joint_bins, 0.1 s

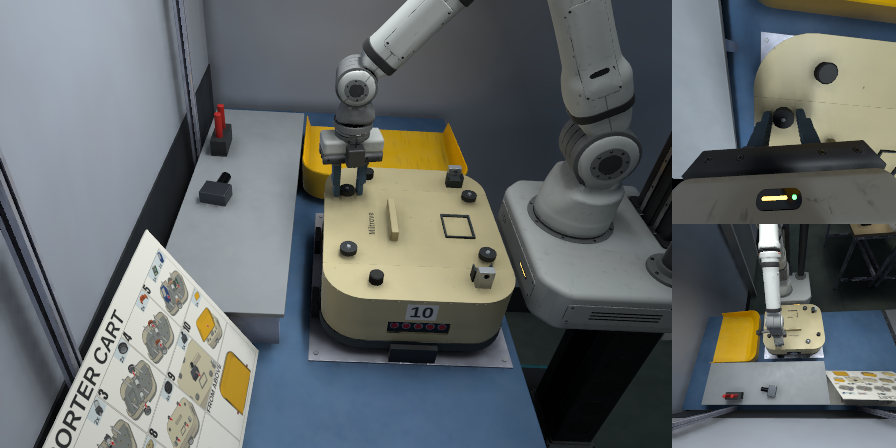R joints 1 22 119 0 40 -102, 506 -8 157, 0 0 -100, -98 -19 0, 35. Torso joints 577. Base. Camera 554 857 769, -3 -78 -63, -100 -1 6

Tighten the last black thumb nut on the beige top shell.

128 128 128 128 128 90 81 128 128 128 128
